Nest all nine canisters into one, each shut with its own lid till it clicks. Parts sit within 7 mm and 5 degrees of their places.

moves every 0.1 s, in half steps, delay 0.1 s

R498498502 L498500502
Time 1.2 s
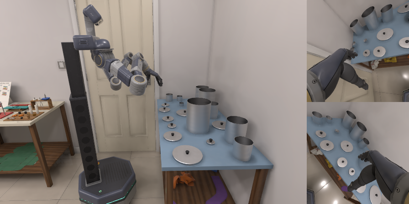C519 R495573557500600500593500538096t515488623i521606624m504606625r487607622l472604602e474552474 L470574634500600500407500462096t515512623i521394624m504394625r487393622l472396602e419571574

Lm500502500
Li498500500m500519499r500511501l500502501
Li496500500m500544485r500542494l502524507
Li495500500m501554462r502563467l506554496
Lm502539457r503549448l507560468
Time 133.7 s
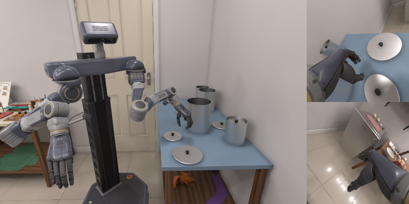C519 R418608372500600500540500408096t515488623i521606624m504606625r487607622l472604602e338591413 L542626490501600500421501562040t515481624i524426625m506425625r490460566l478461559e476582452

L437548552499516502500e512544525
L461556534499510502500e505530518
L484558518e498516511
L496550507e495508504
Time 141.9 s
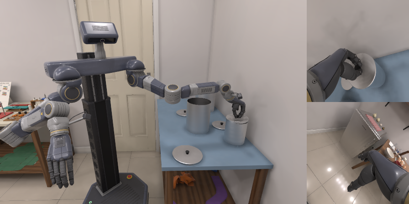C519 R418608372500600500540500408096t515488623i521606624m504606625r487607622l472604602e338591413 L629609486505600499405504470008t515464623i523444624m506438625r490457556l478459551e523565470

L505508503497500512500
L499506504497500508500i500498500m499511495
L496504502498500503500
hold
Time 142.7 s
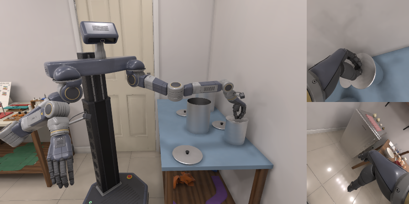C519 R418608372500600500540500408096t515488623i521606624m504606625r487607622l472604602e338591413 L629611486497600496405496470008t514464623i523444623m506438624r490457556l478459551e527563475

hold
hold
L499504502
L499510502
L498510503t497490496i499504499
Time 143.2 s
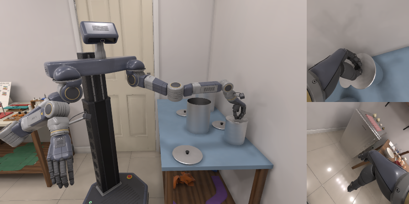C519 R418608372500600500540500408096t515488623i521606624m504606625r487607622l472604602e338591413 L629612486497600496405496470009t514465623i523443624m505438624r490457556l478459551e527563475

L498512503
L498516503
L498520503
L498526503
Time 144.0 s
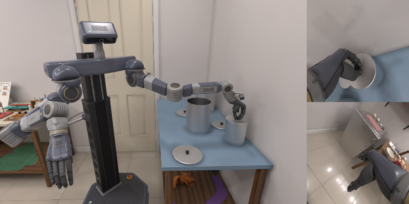C519 R418609372500600500540500408096t515488623i521606624m504606625r487607622l472604602e338591413 L629612486498600497405497470007t515465623i523446623m505438623r490457556l478459551e527564476

L498548503
L505504503500500500500
hold
hold
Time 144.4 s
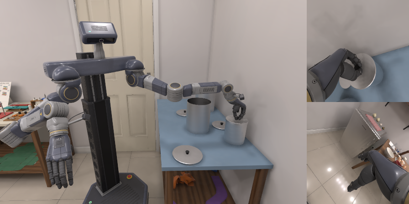C519 R418609372500600500540500408096t515488623i521606624m504606625r487607622l472604602e338591413 L629612486498600497404497471006t516464622i523446623m505439623r490457556l478459551e528564476

hold
hold
hold
L498498503
L498492503t498488496
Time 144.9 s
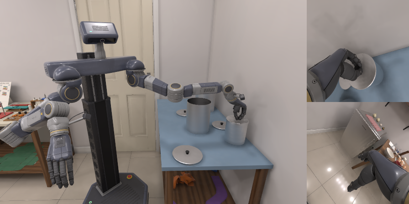C519 R418608372500600500540500408096t515488623i521606624m504606625r487607622l472604602e338591413 L630612486499600497404498471006t517464622i523446623m505439623r490457556l478459551e527564475

L499478504
L499462502
L499444502
L497434501
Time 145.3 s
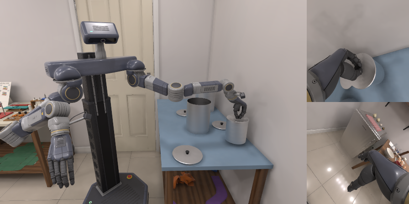C519 R419608372500600500540500408096t515488623i521606624m504606625r487607622l472604602e338591413 L630609486498600497405497470006t516464623i523446623m505438624r490457556l478459551e528563475

L497424505e506460502
L497416508e507454504
L495412511e510454507
Re503502495 L493410514e508452510
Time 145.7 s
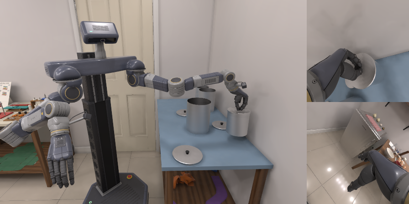C519 R418608372500600500540500408096t515488623i521606624m504606625r487607622l472604602e338590413 L630594487498600497404497470006t516464623i523446623m505438624r490457556l478459551e528555475

L490408522500502500500e507450512
L488406530e507448514
L484406535500502500500
L483406541500504500500t497488496i500500499m501509497
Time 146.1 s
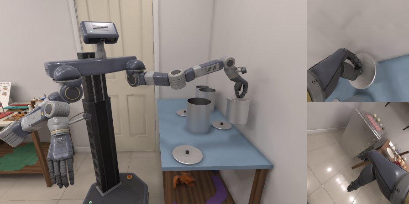C519 R418608372500600500540500408096t515488623i521606624m504606625r487607622l472604602e338591413 L628575491498600497404497471006t516464623i523446623m505438624r490457556l478459551e529544477

L479410546
L478416545500504500500
L475432546500504500500
L469450547500504500500e497470508
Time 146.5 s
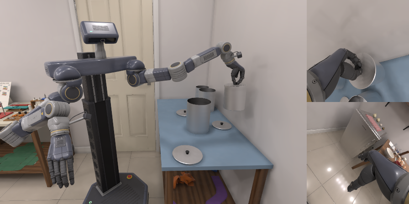C519 R418608372500600500540500408096t515488623i521606624m504606625r487607622l472604602e338591413 L625556501498600497404497474007t516464623i523446622m507438625r490457556l478459551e530534481

L466470549500504500500e491476499
L461484549500504500500
L453488550500506500500i500500501m499510496
L443488554500506500500
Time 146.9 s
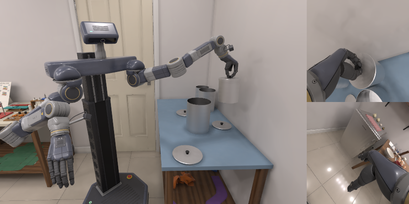C519 R418608372500600500540500408096t515488623i521606624m504606625r487607622l472604602e338591413 L618549511498600497403497477007t516464623i523445622m507438625r490457556l478459551e529530481

L435490556500506500500
L426490555500508500500e484484485
L417490551500508500500
L409490544501508503500e490502486
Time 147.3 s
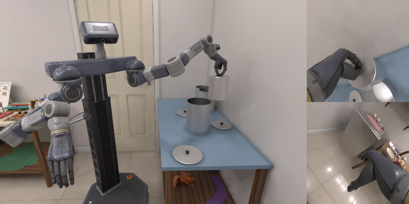C519 R418608372500600500540500408096t515488623i521606624m504606625r487607622l472604602e338591413 L605548523498600497402498482007t515464623i523445623m506438625r490457556l478459551e526527478

L408490535502508501500
L406492527500508500500
L406494520499508502500
L409494515501508503500
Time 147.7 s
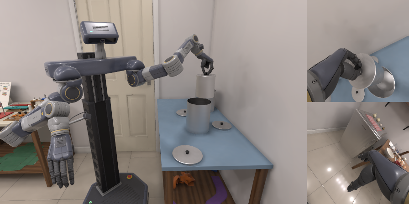C519 R418608372500600500540500408096t515488623i521606624m504606625r487607622l472604602e338591413 L585547531498600497401498488007t515464623i523445623m506438625r490457556l478459551e522527474

L417494510502506501500
L430496505500504500500e489500488
L448496502499504502500e494502491
L463496502
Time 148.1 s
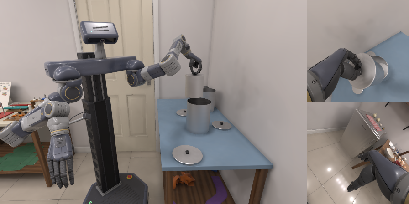C519 R418608372500600500540500408096t515488623i521606624m504606625r487607622l472604602e338591413 L567547533498600497400498492007t515464623i523445623m506438625r490457556l478459551e519525471

R499500502 L476496501
L486496500
hold
L496496502
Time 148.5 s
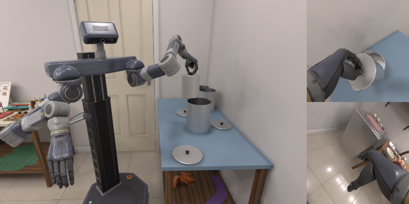C519 R418609372500600500540500408096t515488623i521606624m504606625r487607622l472604602e338591413 L561547533497600497400497493007t515464623i523445623m506438625r490457556l478459551e518525470

hold
hold
hold
Le514518504
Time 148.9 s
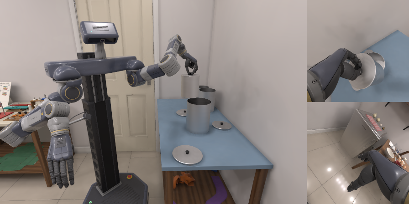C519 R418609372500600500540500408096t515488623i521606624m504606625r487607622l472604602e338591413 L561547533497600497400497493007t515464623i523445623m506438625r490457556l478459551e518525470

Le527534510
Le526534512
hold
hold
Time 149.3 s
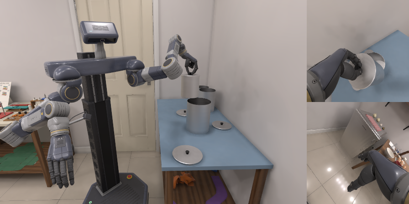C519 R418609372500600500540500408096t515488623i521606624m504606625r487607622l472604602e338591413 L561547533497600497400497493007t515464623i523445623m506438625r490457556l478459551e522531472

Lt499488495i500499500m500511495
hold
hold
L499496502i500502499
